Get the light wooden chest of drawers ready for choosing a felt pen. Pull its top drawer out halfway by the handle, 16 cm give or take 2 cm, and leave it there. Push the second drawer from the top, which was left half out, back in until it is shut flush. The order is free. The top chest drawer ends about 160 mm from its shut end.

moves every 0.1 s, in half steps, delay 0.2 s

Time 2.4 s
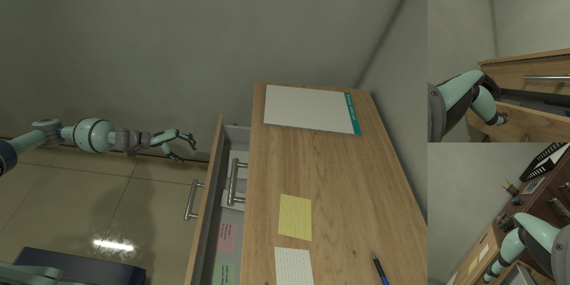C549 R456607234568511572571511431096t515488623i521606624m504606625r487607622e385672185 L473671385566573481430550450045t515483624i521423625m504423625r488422622e343658402

L508582523530516506500e525514491
L511572520530516506500e531508494
L513564516532516507500e537504496
L515548511531516504500e541502496
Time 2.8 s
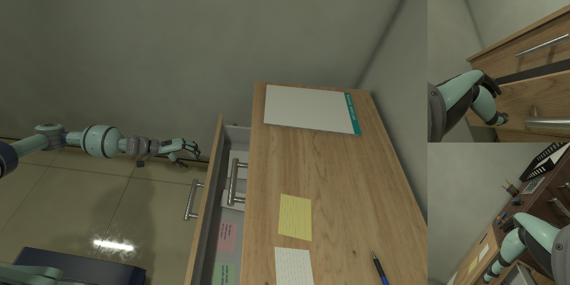C549 R456607234568511572571511431096t515488623i521606624m504606625r487607622e385672185 L475689390560579490422556471045t515483624i521423625m504423625r488422622e343662400

L517532505531516504500e542496498
L514516502522512505500e538496499
Le527498498
L497498501502500501500
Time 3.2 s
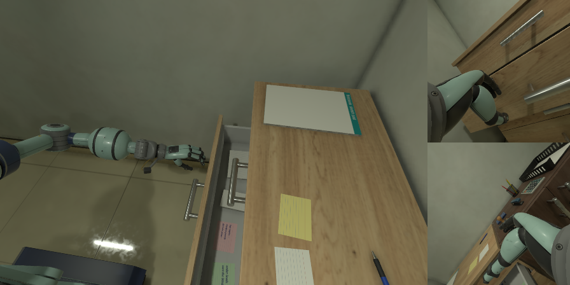C549 R456607234568511572571511431096t515488623i521606624m504606625r487607622e385672185 L478698392557582501418557491045t515483624i521423625m504423625r488422622e349662400

L496498500
hold
L505498498
L517498496e532516486
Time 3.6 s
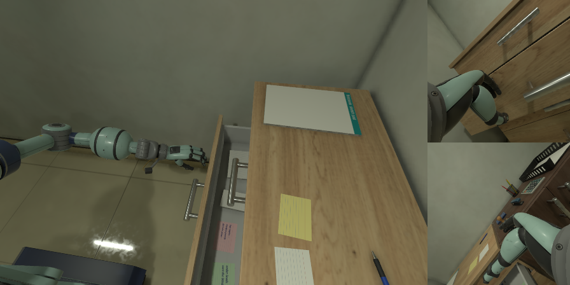C549 R456607234568511572571511431096t515488623i521606624m504606625r487607622e385672185 L479699393556583503417556495045t515483624i521423625m504423625r488422622e350662400

L528498495
L532498492499498497500
L538496492
L550500489
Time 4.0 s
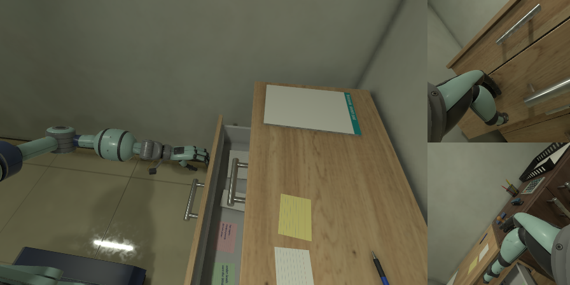C549 R456607234568511572571511431096t515488623i521606624m504606625r487607622e385672185 L484699392556583503417556495044t515483624i521424625m504425625r488422622e354664398

L566502487500498500500i500494501m500491502
L571502487501498498500i500493501m500489503
L574500486i500492501m500488503
L574498486500498500500i501492500m500489502
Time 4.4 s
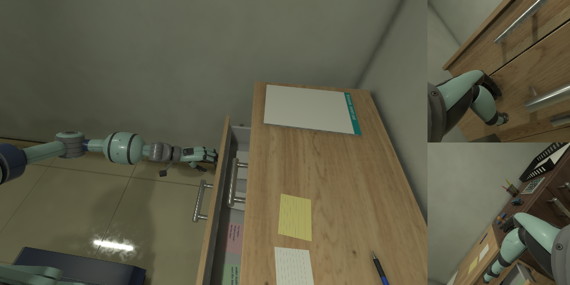C549 R456607234568511572571511431096t515488623i521606624m504606625r487607622e385672185 L493699391557582504418557493039t515483624i521428625m504430623r488422622e363666394

L574498486500498500500i501492501m500488502
L571496487501498498500i501492500
R499498502 L559496488499498497500i501492500m500488501
L546494489499498497500i500492501
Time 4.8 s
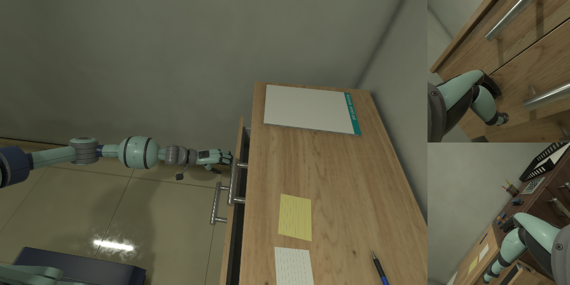C549 R456607234568511572571511431096t515488623i521606624m504606625r487607622e385672185 L509700388558581506419558492043t515483624i521425625m504426625r488422622e377667388

L527492492
L513492495i500493501m500490501
hold
Lm500492501
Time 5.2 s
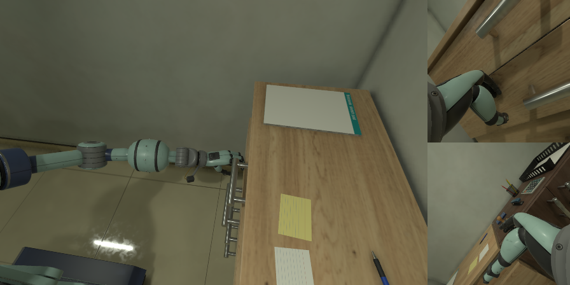C549 R456607234568511572571511431096t515488623i521606624m504606625r487607622e385672185 L518700387558581506420559491046t515483624i521423626m504422626r488422622e387666382

hold
L504494495m500493500
L509494495i500494500
L511494494
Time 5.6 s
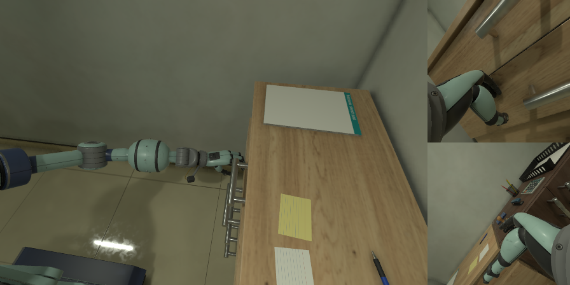C549 R456607234568511572571511431096t515488623i521606624m504606625r487607622e385672185 L518700387559581506420559491046t515484624i521423626m504422626r488422622e387666382

L513494495
L513494495m500493501
L511494494
L511494494
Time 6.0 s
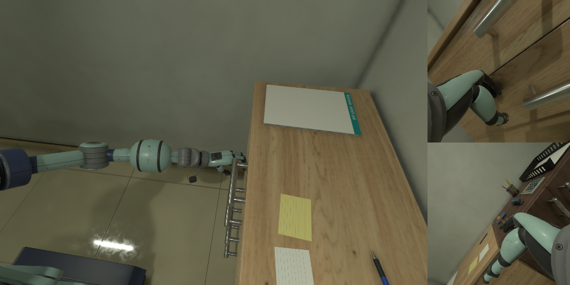C549 R456607234568511572571511431096t515488623i521606624m504606625r487607622e385672185 L520699387559581506420559491045t515484624i521424625m504423625r488422622e389665381

L511494494i500493500
L496498498500500500500
R500500500 L493500497i500490500
Li500491500m500491501
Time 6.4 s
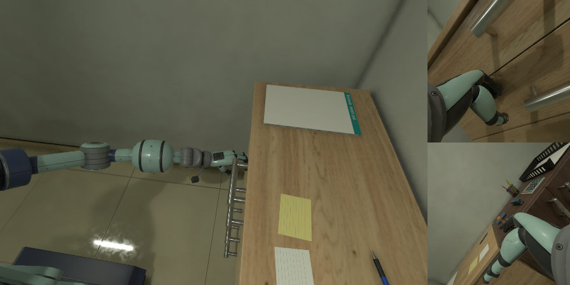C549 R456607234568511572571511431096t515488623i521606624m504606625r487607622e385672185 L522699387559580507420559491042t515484624i521426625m504426625r488422622e392664379

hold
L500496496m500494501
hold
Li500494501m500495501
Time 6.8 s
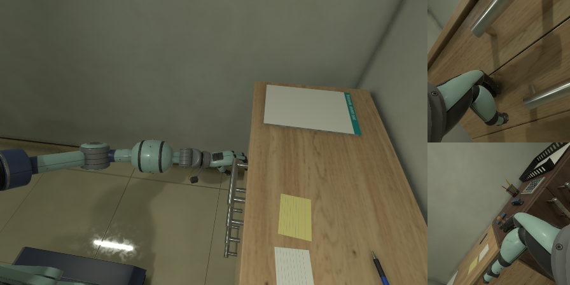C549 R456607234568511572571511431096t515488623i521606624m504606625r487607622e385672185 L521700387559581507420559491047t515484624i521422625m504421626r488422622e391664380

L491488496498502499500
L482480497494502498500i500495501m500496501
L471464501493502495500m500498500
L465446505492504492500i500503500m500504499
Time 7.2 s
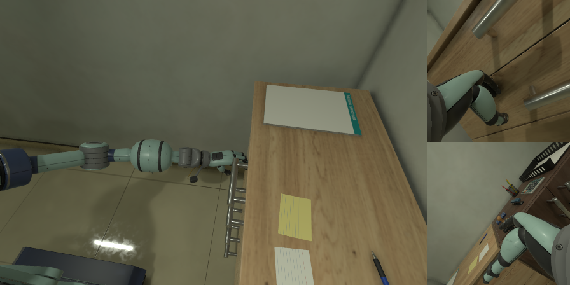C549 R456607234568511572571511431096t515488623i521606624m504606625r487607622e385672185 L521699386559580506420559492049t515484624i521420626m504419626r488422622e390664380

L466420509492504492500i500505500m500505499
L468406508494504493500i500505499m500505499
L473396502494506493500i500503499
L476394494494506493500
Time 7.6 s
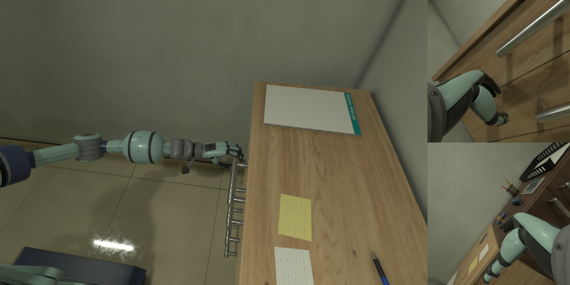C549 R456607234568511572571511431096t515488623i521606624m504606625r487607622e385672185 L515685387563577500423563490048t515484624i521421626m504421626r488422622e383662388

L480402481496508494500
L481414463499508497500
L483434443501510498500
L485454424503512499500
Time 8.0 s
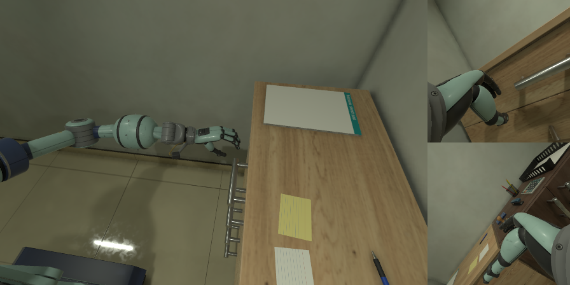C549 R456607234568511572571511431096t515488623i521606624m504606625r487607622e385672185 L511666386566575496425566491046t515484624i521423625m504423625r488422622e378652396

L487480409504512502500
L489498399506512502500e532532466
L494514406507512503500e537536459
L502520420507512505500
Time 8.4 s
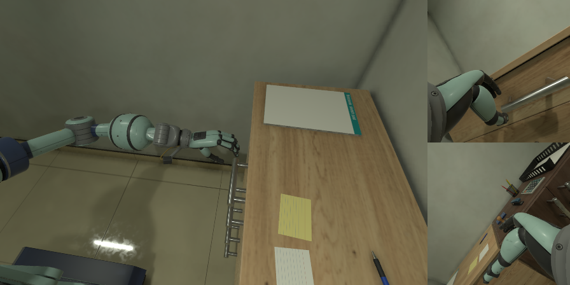C549 R456607234568511572571511431096t515488623i521606624m504606625r487607622e385672185 L508656368566575492425566500046t515484624i521423625m504423625r488422622e379650397

L508524440505510504500
L512524457504508502500
L513520475504506502500
L514514488504504502500
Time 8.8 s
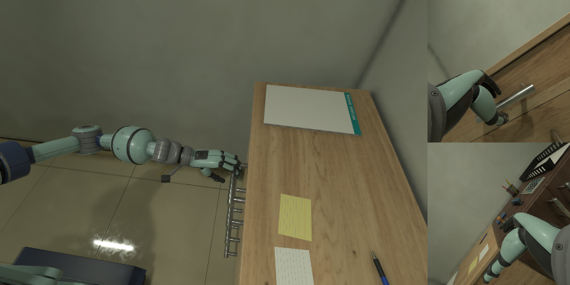C549 R456607234568511572571511431096t515488623i521606624m504606625r487607622e385672185 L509661352563577490423563508046t515484624i521423625m504423625r488422622e384655391

L509508495
hold
hold
hold
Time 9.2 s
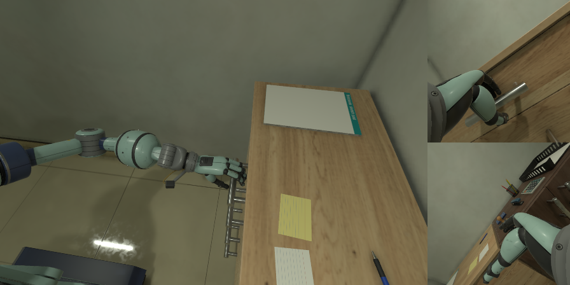C549 R456607234568511572571511431096t515488623i521606624m504606625r487607622e385672185 L512664350562578490423563512046t515484624i521423625m504423625r488422622e387656389

hold
hold
L495498502
L493498501
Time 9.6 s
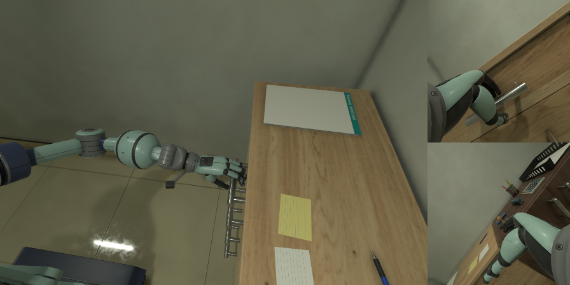C549 R456607234568511572571511431096t515488623i521606624m504606625r487607622e385672185 L512664350562578490423563512046t515484624i521423625m504423625r488422622e388656388

hold
hold
Lm500501500r500501500
Lt500497500i500503500m500504500r500504500
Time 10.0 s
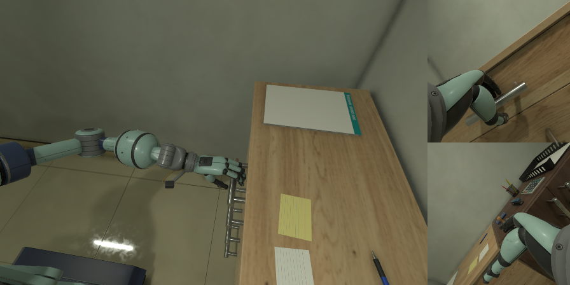C549 R456607234568511572571511431096t515488623i521606624m504606625r487607622e385672185 L512664350562578490423563512046t515484624i521423625m504423625r488422622e387656389

Lt500493500i500507500m500508500r500508500
Lt500490500i500510500m500510500r500510500
Lt500490500i500511500m500511500r500511500
Lt500490500i500511500
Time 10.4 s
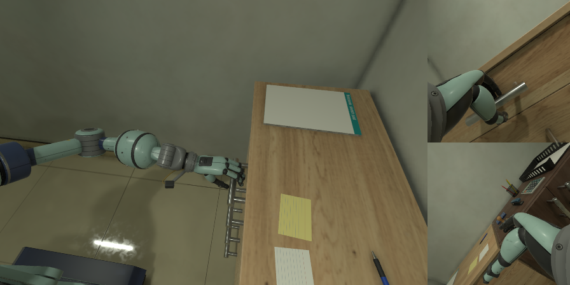C549 R456607234568511572571511431096t515488623i521606624m504606625r487607622e385672185 L512664350562578490423563512040t515481624i521426625m504427625r488426622e387656389

Lt500491500i500504500m500505500r500505500
Lt500498500i500504500m500501500r500501500
Li500502500m500501500r500501499
Lt501487495i500510497m500505498r500504499
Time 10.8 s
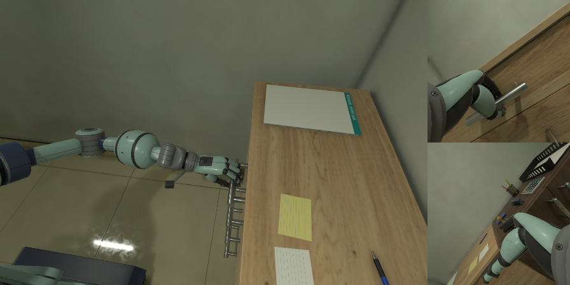C549 R456607234568511572571511431096t515488623i521606624m504606625r487607622e385672185 L512664350562578490423563512017t515469624i521437625m504437626r487436622e387656389

Lt503473489i499516494m500509496r500505498
L488500502499500502500t503470487i499518492m501510495
L477498503i499518493m501510496r501506498
L465496507t503474489r501506498
L453494508t503476490
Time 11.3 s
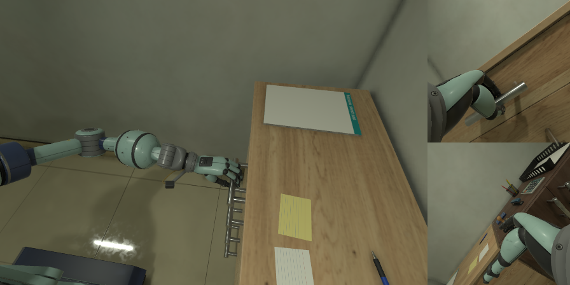C549 R456607234568511572571511431096t515488623i521606624m504606625r487607622e385672185 L512664350561578490423562512012t515466623i520439625m504438625r487436622e387656389

L440494509501500503500t503479491i500518493
L430494511t502481492i500515494m500508496r500505498
L423488513499500502500t502484494i500509497m500502499
L420488514t501487495i500506498r500501500
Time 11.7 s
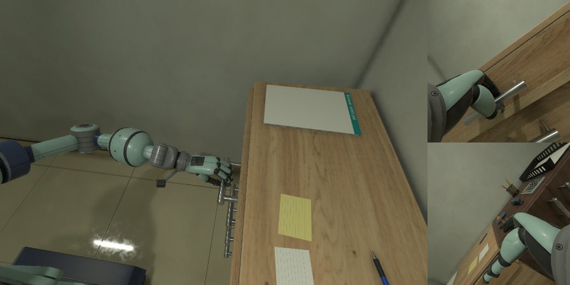C549 R457607234568511572571511431096t515488623i521606624m504606625r487607622e385672185 L503665351560579490421561512005t516463622i520443624m505443624r488439621e380655394

L418488515501500503500m500501500e447478532
L418490515t501489496i500505498m499500500e448482525
L425490513501500503500t500490497e452494516
L434490513t500491497i500504499e459500511
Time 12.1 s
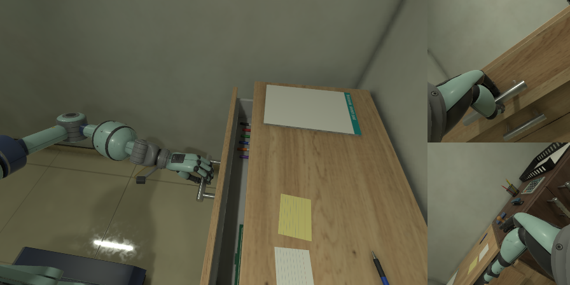C549 R457607234568511572571511431096t515488623i521606624m504606625r487607622e385672185 L490665353559580490421560512006t516464623i520443624m504443624r488439621e367650402

L449490508t500492497i500503499m500499500
L463492506499498502500i500502499
L478492506t500491497m501500500
L488492503t500489497i500503499m501502500
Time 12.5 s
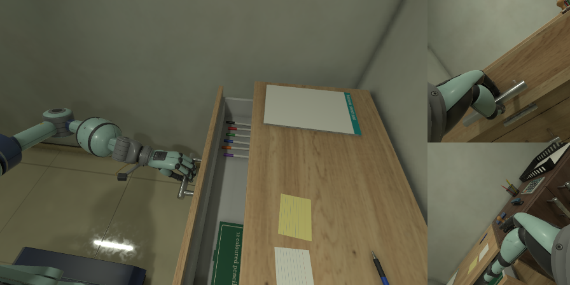C549 R456607234568511572571511431096t515488623i521606624m504606625r487607622e385672185 L476665355558581490420558513007t516465623i520443624m503442624r488440621e355649406

Lt500486495i500505498m500502499
Lt500486495m500502499
Lt500485495i500506498m500503499
Lt500489496i500505499m500502499
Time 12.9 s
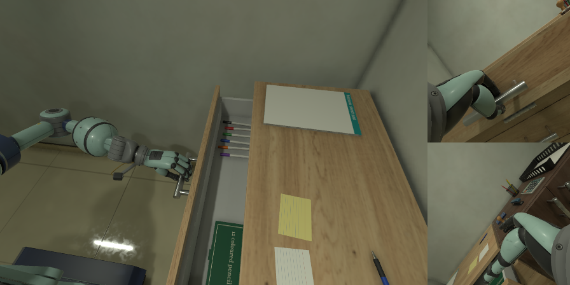C549 R456607234568511572571511431096t515488623i521606624m504606625r487607622e385672185 L473665356557582491419558512007t516465623i521443624m504443624r488440621e353649406

L495490502t500496499i500502500m500501500
Lt500501500i500499500m500499500r500499500
L493490501
L493490501i500498500m500498500r500498500
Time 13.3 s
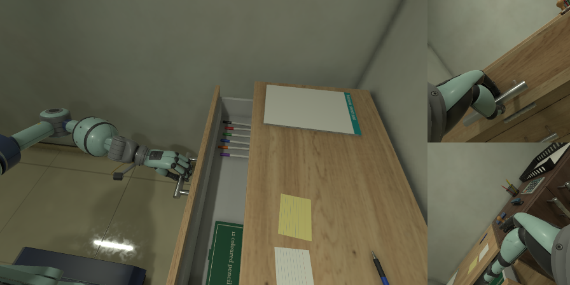C549 R456607234568511572571511431096t515488623i521606624m504606625r487607622e385672185 L473665356557582491419558512007t516466623i521444624m504443624r488440621e353649406

L493494501t500498499m500498500r500498500
L493496501t500499499i500497500m500497500r500497500
L491496501t500503499i500493500m500492500r500493500
L488494502t500508500i500488501m500488501r500490501
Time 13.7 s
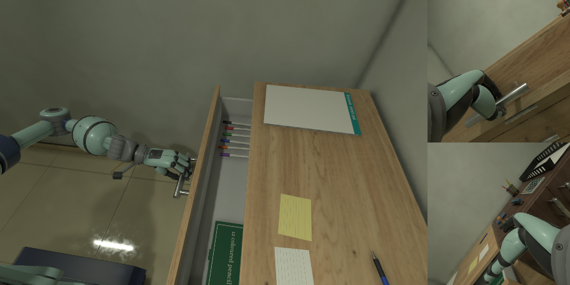C549 R456607234568511572571511431096t515488623i521606624m504606625r487607622e385672185 L473664356557582491419558512014t516471624i521442624m504441624r488439621e353648406

L481488505t500513500i500486501m500486501r500488501
L472480505t499514500i500486501m500487501r500488501
L457470508499494497500t499512500i500487500m500488500r500488500
L448464510500488496500t500510500i500488500m500489500r500489500
